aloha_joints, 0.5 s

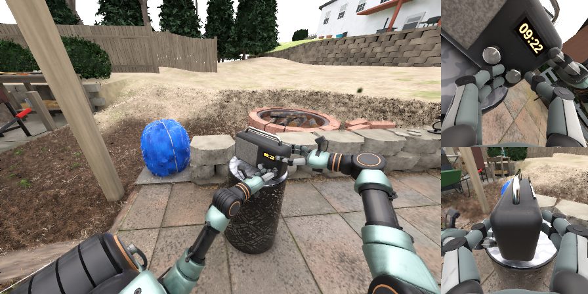R joints 67 -20 42 63 -76 24, 672 188 597, 7 98 -21, 100 -7 0, 83, tips 0 -48 146, 12 52 147, -12 51 147. L joints 5 6 127 15 -41 129, 615 214 526, 99 -17 0, -12 -70 70, 34, tips 0 26 145, 12 -25 147, -12 -25 146. Torso joints 108. Head 40 28. Camera 123 59 897, 67 57 -47, 64 -77 0
[0.083, 0.100, 2.213, 0.266, -0.723, 2.251, 0.27, 0.000, 0.026, 0.145, 0.012, -0.025, 0.147, -0.012, -0.025, 0.146, 1.173, -0.350, 0.729, 1.105, -1.325, 0.425, 0.66, 0.000, -0.048, 0.146, 0.012, 0.052, 0.147, -0.012, 0.051, 0.147, 0.108, 0.698, 0.489]

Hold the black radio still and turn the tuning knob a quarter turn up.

[0.087, 0.098, 2.206, 0.267, -0.720, 2.248, 0.14, 0.000, 0.018, 0.145, 0.012, -0.015, 0.147, -0.012, -0.017, 0.146, 1.177, -0.349, 0.722, 1.110, -1.328, 0.420, 0.54, 0.000, -0.042, 0.146, 0.012, 0.045, 0.147, -0.012, 0.045, 0.147, 0.108, 0.698, 0.489]
